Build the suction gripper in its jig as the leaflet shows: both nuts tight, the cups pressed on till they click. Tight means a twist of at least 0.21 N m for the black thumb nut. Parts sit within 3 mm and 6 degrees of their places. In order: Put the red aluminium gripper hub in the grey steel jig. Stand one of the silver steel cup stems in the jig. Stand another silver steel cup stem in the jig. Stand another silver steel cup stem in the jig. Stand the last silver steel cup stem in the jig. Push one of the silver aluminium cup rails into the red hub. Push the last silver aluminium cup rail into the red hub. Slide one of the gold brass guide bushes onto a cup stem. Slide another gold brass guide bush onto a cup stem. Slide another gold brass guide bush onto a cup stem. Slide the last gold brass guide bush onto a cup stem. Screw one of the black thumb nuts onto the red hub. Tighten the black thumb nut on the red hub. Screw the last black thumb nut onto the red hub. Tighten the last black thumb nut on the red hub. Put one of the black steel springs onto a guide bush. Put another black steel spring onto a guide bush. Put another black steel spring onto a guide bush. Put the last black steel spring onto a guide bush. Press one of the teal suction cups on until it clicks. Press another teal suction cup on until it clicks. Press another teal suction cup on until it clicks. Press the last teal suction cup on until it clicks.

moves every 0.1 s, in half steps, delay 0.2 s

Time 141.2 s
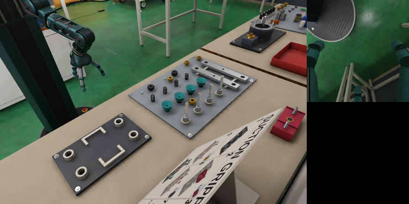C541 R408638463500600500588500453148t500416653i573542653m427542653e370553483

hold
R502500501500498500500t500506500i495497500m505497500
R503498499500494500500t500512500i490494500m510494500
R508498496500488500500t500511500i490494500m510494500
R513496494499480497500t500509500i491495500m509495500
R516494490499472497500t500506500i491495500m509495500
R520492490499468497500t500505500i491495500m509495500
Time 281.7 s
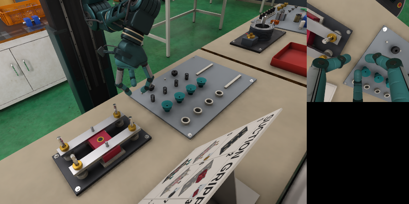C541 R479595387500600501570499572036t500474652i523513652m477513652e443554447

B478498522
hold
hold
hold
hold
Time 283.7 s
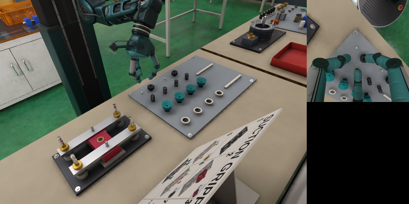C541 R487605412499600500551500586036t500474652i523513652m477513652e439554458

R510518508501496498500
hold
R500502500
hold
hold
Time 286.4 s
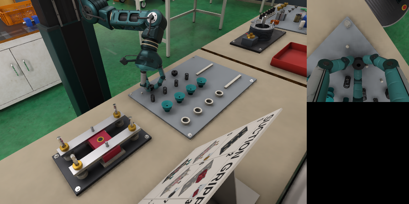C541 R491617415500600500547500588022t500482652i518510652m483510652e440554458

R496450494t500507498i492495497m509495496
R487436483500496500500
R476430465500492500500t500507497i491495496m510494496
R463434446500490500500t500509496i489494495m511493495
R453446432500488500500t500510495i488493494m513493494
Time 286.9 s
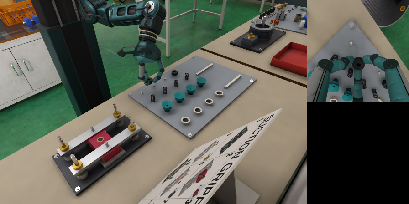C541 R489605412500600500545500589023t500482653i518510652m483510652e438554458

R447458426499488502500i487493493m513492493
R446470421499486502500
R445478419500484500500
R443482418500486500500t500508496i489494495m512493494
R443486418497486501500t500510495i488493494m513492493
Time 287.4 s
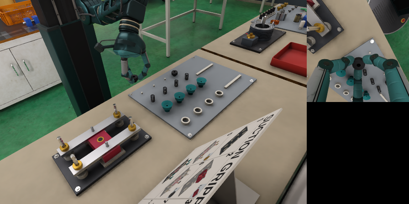C541 R475593392500600501534499594022t500482652i518510652m483510652e437554453

R443490418497484501500
R441494417498486499500
R443498418498486499500
R446506421499486502500
R452514429499488502500
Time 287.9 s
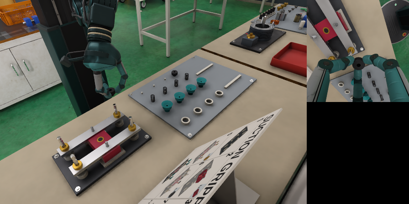C541 R459590369501600501520499598022t500482652i518510652m483510652e436552442

R461522445498490499500
R474530464498492499500
R486528479
R494522492
R498512499t500508497i490494495m511494495
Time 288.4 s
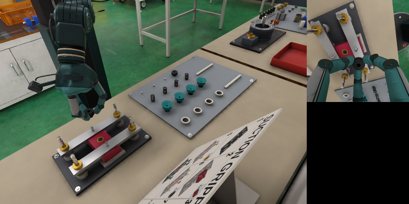C541 R448595353500600501510499599022t500482652i518510652m483510652e434549433

R500506500t500506497i492495496m509495495
hold
hold
Rm509495496
R499504502
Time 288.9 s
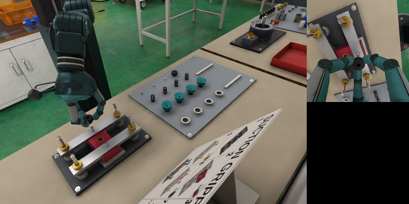C541 R448598353500600500511500599023t500482652i518510652m483510652e434549434

R502514501
R502520501
R501518498
R500514500
R500512500
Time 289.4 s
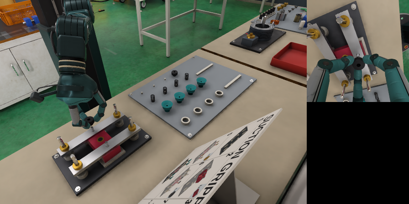C541 R448601353500600500511500599023t500482652i518510652m483510652e434549434

R500512500
R500512500
R500512500
R500512500
R500510500
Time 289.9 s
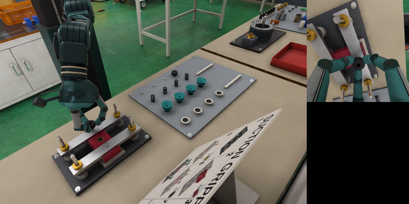C541 R448604353500600500511500599023t500482652i518510652m483510652e434549434

hold
Ri490495495m510495495
Rt500506498i491495496m509495496
hold
R499500502494502498500i492496496
R499500504486504498500
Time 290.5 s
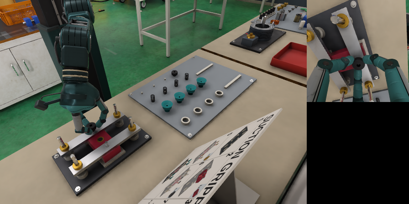C541 R448606353500600500511500599023t500482652i518510652m483510652e434549434

R500500506486528498500
R501500504494564494500t500507497i491495496m510495496
R499502502499590491500t500509496i490495496m511494495
R500502500501602492500
R502500501503608492500i491495496
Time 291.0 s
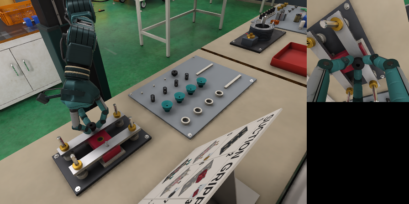C541 R448606353502600492542506590023t500481652i517510651m483510652e435550436

R502500501503608492500
R503500499503606491500
R503500499503606491500
R503500499503608491500
R503500499503606491500
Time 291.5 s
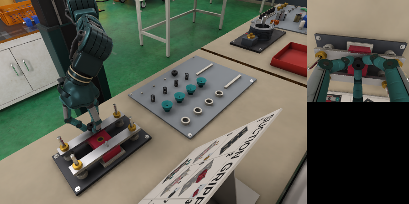C541 R448606353502600491599499512022t500482652i517510651m483510652e442541420

R503500497503606491500
R503498497501608490500
R503498497502608488500
R503500497502606488500
R501500496502606488500
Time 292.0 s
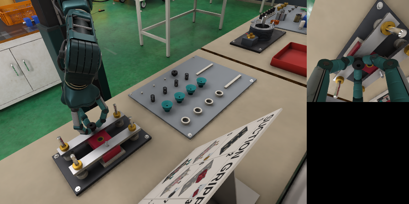C541 R448606353500600491561493421022t500482652i518510651m483510652e441529405

R501498496500608487500
R501498496500608487500
R501500496500608487500
R499500496499608489500
R499498496499608489500
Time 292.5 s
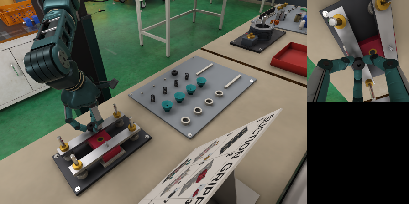C541 R448606354500600492465493407022t500482652i518510652m483510652e432531406

R499500496498608487500
R499500496497608489500
R499498497497608489500
R499500497497608489500
R499500497499608489500
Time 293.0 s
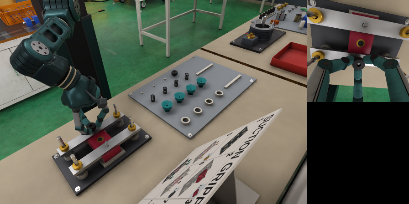C541 R448606353500600493402499481022t500482652i518510652m483510652e427544422

R498498499499608491500
R498500499499606491500
R498500499497602491500
R500498500496590492500
R500498500497554497500
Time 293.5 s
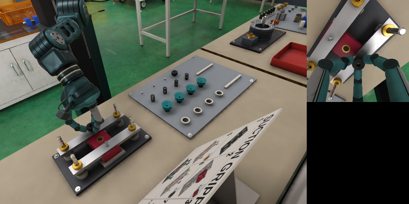C541 R448606353502600493432506573022t500482652i518510652m483510652e429551437

hold
R500498500498502499500
hold
hold
Rt500506497i493496497m507496497
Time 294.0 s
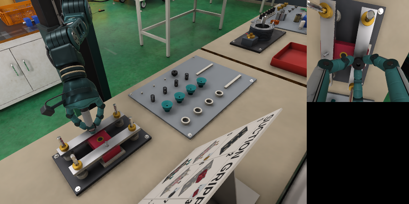C541 R448606353502600492460508591022t500482652i518510651m483510652e430551439

Rt500502499i498499499m502499499
R500500500500498500500t500499500i501500500m499500500
R500500500502492501500t500499500i501501500m499501500
R500500500501460504500t500498500i502501500m499501500
R500500500500424506500t500498500i502501500m498501500
R500500500500404506500t500496500i503502500m497502500
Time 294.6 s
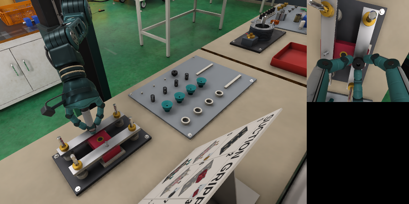C541 R448606353501600493447507585027t500479653i520511652m481511652e429551438

R499500497497396508500i501501500m498501500
R499500497497390508500t500497500m498501500
R499498497500390506500
R501498498500392506500i500500501
R501498498499392508500i501500501
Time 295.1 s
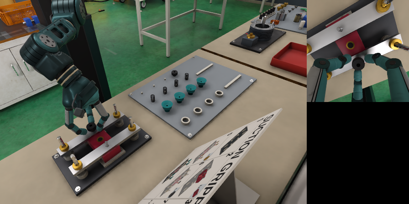C541 R448606353501600492400501502033t500475653i522513652m479512652e427545424

R500500500499392508500
R500498500499390508500m499500500
R500498500499392508500
R501498498499392510500
R501500498499392510500
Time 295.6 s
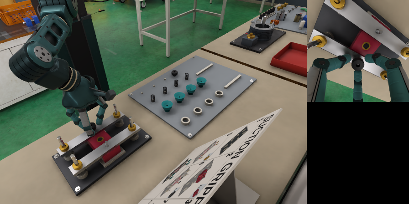C541 R448606353502600492447494415035t500475653i522513653m478513652e431532407

R502498501499392508500
R502498501499390508500
R502500501497390509500
R502500501497392509500
R502500501497392509500
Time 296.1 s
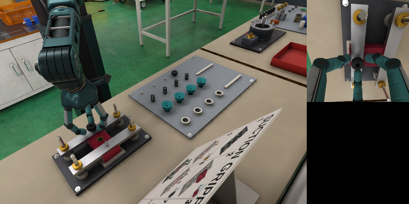C541 R448606353502600493547492412035t500475653i522513653m478513652e440527403

R501500498497392509500
R500502500497392509500
R502502501497390509500
R502500501497390509500
R499500502497392508500
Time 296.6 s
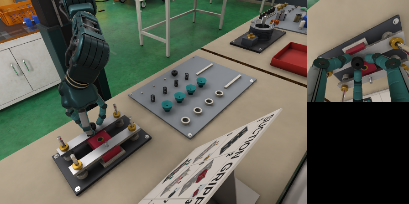C541 R448606353502600493600498496035t500475653i522513653m478513652e443539418

R499500502497392508500
R500500500497392508500
R500502500497392508500
R499502502496394505500
R499500502496398505500
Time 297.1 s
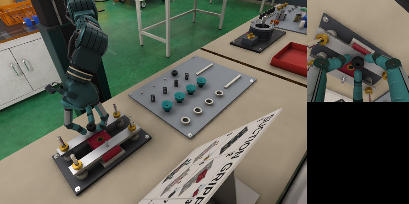C541 R448606353501600494554505584035t500475653i522513653m478513652e436549434

R500498500496424505500
R499500497497464501500
hold
hold
R502500501
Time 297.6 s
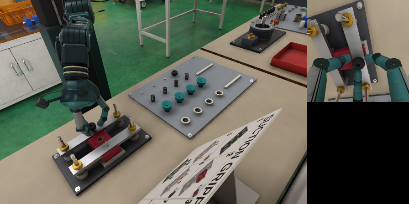C541 R448606353501600492502508600035t500475653i522513653m478513652e432551439

hold
hold
R501500503
hold
hold
hold
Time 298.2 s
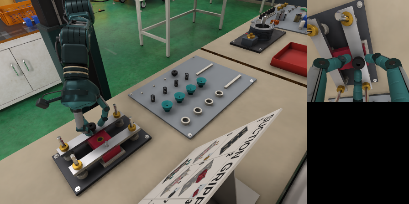C541 R448606353502600492502508600035t500475653i522513653m478513652e432551439

Rt500505500i495497500m504498501
hold
Rt500505500i495497500m504498500
R500500500500508500500t500501499i498499499m502499499
R500500500501542496500t500504498i494497497m505497497
R502500501502576494500t500505497i493496496m506497497
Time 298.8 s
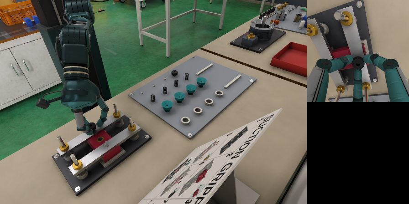C541 R448606353501600492505508600026t500479653i519511653m482511653e432551439

R502500501502596494500
R502498501503606492500t500506498i493496497m506496498
R502498501501610492500t500507498i492495497m507496497
R502498501503610492500t500508497i491495496m508495496
R502498501503610492500m509494495
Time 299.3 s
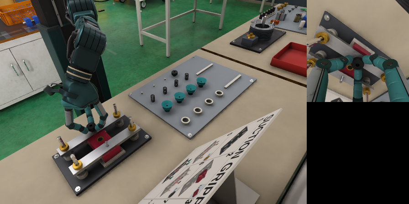C541 R448606353502600492580503560023t500480652i517510652m483510652e438547430

R502498501503608492500
R502498501503610492500
R502498501503610491500
R502498501503610491500
R502498501503610491500
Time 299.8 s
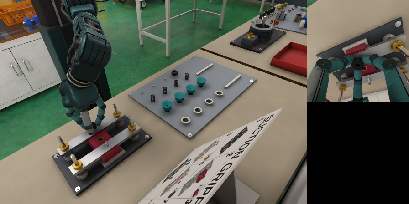C541 R448606353502600491592495461023t500480652i517510652m483510652e443535413

R502498501503608491500
R502498501503608491500
R500498500503608491500
R500498500501608490500
R502498501501610490500
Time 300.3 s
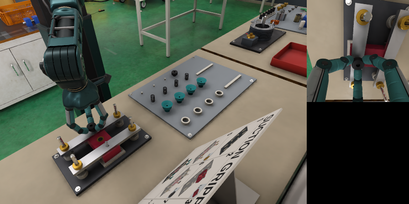C541 R448606353501600493512493401023t500481651i517510652m483510652e438526401

R502498501501610490500
R500498500499608489500
R500498500499608491500
R502498501501608492500
R502498501501608490500
